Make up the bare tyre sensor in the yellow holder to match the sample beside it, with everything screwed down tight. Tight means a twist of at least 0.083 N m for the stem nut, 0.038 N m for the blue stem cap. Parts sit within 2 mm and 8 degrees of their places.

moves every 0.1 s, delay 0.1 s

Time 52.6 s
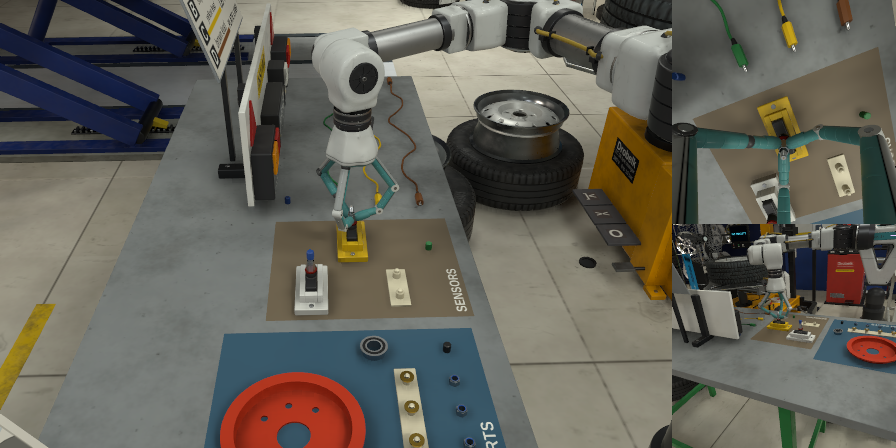C535 R504661472500600500557500418008t500489667i509505667m491505668e581582517

R501499499500565500500e500498500
R501499499500565500500
R501499499500565500500
R502499499500565500500
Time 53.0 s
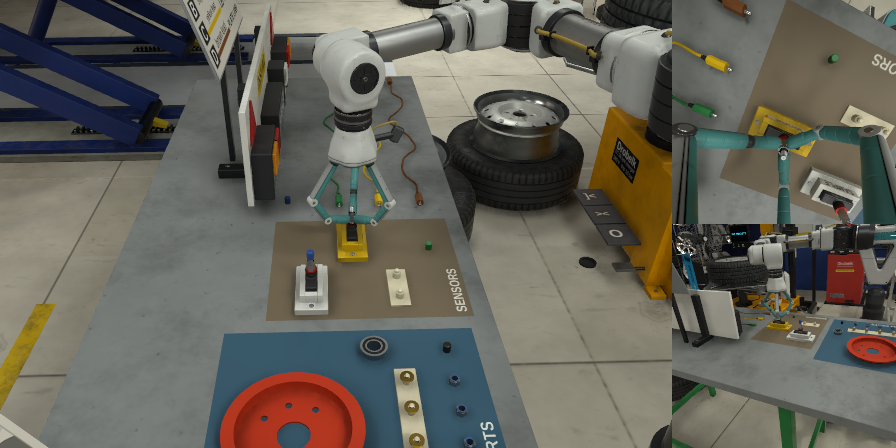C535 R504661472500600500481500402008t500489667i509505667m491505668e581581517

R502499499500561500500
R501499499500543500500
hold
Ri495499498m504497497
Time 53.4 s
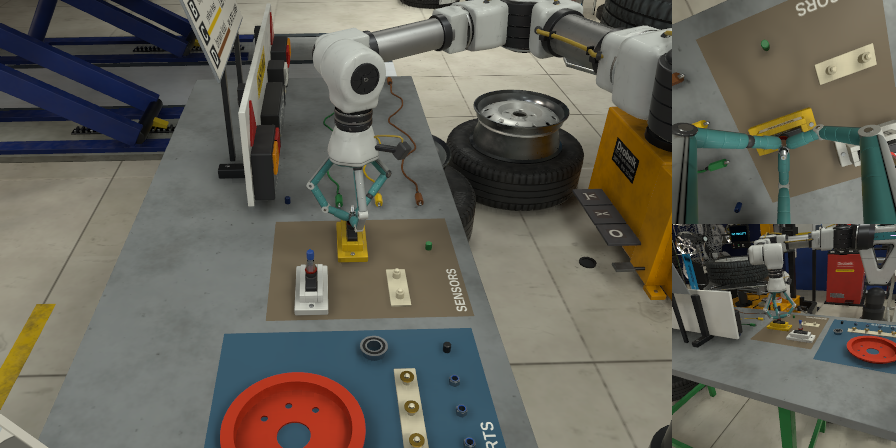C535 R504661472500600500421500439008t500489667i509505667m491505668e581582517

R501499499500501500500
hold
Rt500502499i496499499m503497499
Rt500501500i499499500m501499500
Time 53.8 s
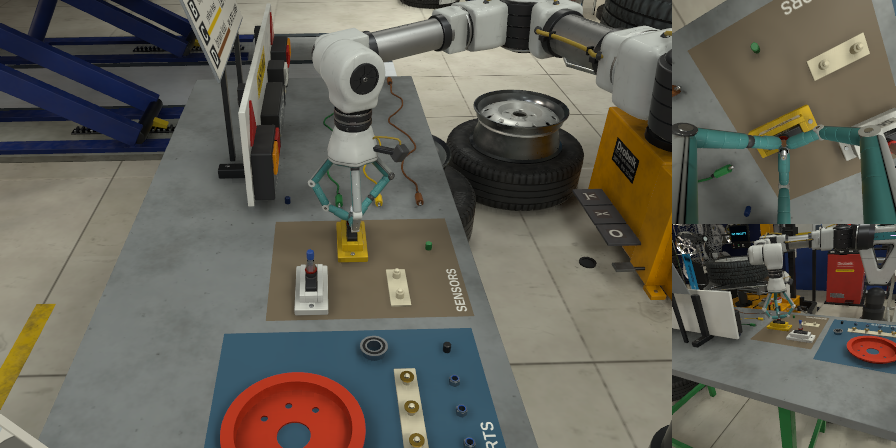C535 R504661472500600500418500443008t500490667i508505667m491505667e581582517

R501499499500496500500t500499500i501500500m499500500
R501499499500478500500t500499500m499501500
R501499499500457500500t500498500i502501500m498501500
R501499499500441500500t500497500i502501500m498501500
